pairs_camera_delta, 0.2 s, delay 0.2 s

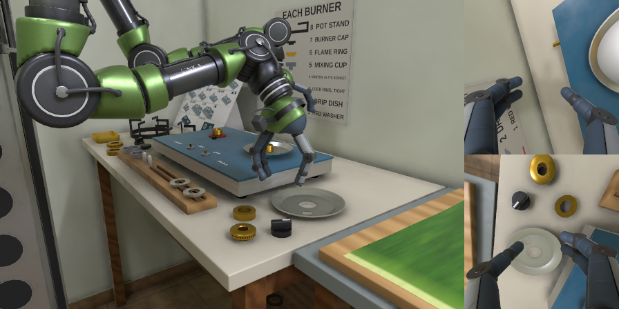R 98 40 685, 2 96 27, -81 -14 57, 58, tips 0 -37 145, 12 37 147, -12 38 147. L 190 -112 997, 59 76 27, -80 60 5, 61, tips 0 40 146, 12 -38 147, -12 -38 147. Base. Camera 1131, -3 -96 -27

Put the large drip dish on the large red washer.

R: position x=+1 y=+38 z=-11 rotation rx=-0.4 ry=+1.9 rz=+0.3 grip=+2 thumb thumb_x=+0 thumb_y=-1 thumb_z=+0 index index_x=+0 index_y=+1 index_z=+0 middle middle_x=+0 middle_y=+0 middle_z=+0 | L: position x=-14 y=+19 z=-61 rotation rx=-22.7 ry=-36.8 rz=+1.4 grip=+1 thumb thumb_x=+0 thumb_y=+0 thumb_z=+0 index index_x=+0 index_y=-1 index_z=+0 middle middle_x=+0 middle_y=+0 middle_z=+0 | base forward=+0 left=+0 turn_left=+0.0
